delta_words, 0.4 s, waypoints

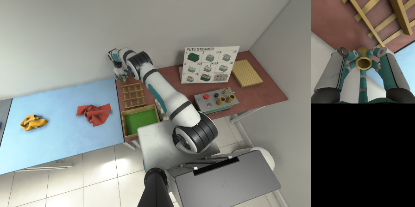R -279 878 666, 0 100 0, -99 0 -16, 34, tips 0 -24 146, 25 -9 146, 15 21 147, -15 20 146, -22 -8 147. Base. Camera 936, 0 90 43, 100 0 0

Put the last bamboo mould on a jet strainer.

R right 9 up 42 near 4 tipaway 0 close 15t500512494i483506492m489485491r509486491l519507490 B500500500
